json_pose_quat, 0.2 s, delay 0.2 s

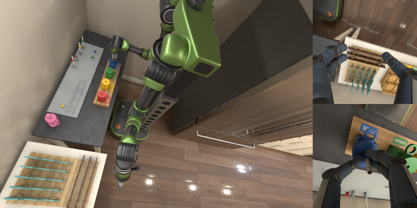R 359 -223 973, -5 7 -100, -43 90 9, 5, tips 0 -11 143, 12 11 146, -12 12 145. L 117 631 1151, 0 0 -100, -22 97 0, 70, tips 0 44 146, 12 -43 147, -12 -43 147. Base. Camera 213 655 2012, -24 -46 -85, -94 -13 33
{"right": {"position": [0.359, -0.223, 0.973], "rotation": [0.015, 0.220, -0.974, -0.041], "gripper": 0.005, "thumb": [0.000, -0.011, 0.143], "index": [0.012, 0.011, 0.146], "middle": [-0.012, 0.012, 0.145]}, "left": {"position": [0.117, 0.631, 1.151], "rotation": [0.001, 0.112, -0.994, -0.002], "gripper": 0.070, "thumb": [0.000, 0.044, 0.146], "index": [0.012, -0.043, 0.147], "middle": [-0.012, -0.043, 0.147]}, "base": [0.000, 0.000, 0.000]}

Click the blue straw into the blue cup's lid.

{"right": {"position": [0.358, -0.223, 0.973], "rotation": [0.014, 0.220, -0.975, -0.040], "gripper": 0.009, "thumb": [0.000, -0.014, 0.144], "index": [0.012, 0.013, 0.146], "middle": [-0.012, 0.015, 0.146]}}
